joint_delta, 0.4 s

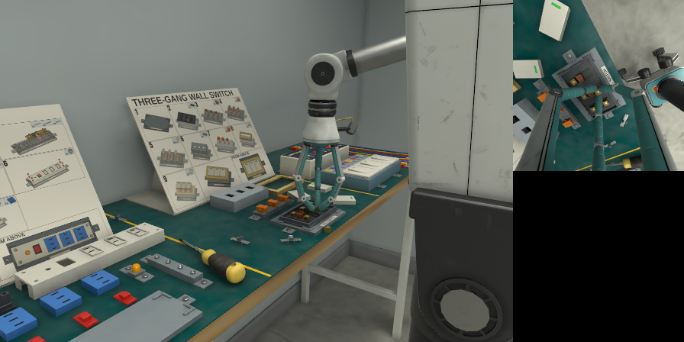R joints 39 85 -59 108 -101 72 84, 371 -420 38, 0 0 -100, -50 87 0, 8, tips 0 -10 200, 7 4 199, -11 7 200. Torso joints 397. Base. Camera -28 354 359, 57 -77 -27, -80 -59 1

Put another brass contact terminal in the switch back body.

R498492498491497498489492t500507498i496497498m507493497 B500500500
